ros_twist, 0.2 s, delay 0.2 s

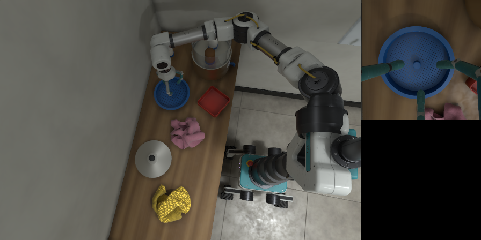R 584 -354 106, 1 -1 -100, -91 42 -1, 66, tips 0 -41 200, 34 20 199, -33 19 199. Base. Camera 325 131 1276, 15 -25 -96, -98 -13 -12

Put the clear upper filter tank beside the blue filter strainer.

twist: {linear: {x: -0.045, y: -0.049, z: 0.219}, angular: {x: 0.00, y: -0.02, z: -0.79}}
gripper: {position: 0.118}
thumb: {thumb_x: 0.000, thumb_y: -0.055, thumb_z: 0.000}
index: {index_x: 0.050, index_y: 0.028, index_z: 0.001}
middle: {middle_x: -0.047, middle_y: 0.029, middle_z: 0.001}
cmd_vel: {linear: {x: 0.000, y: 0.000}, angular: {z: 0.00}}
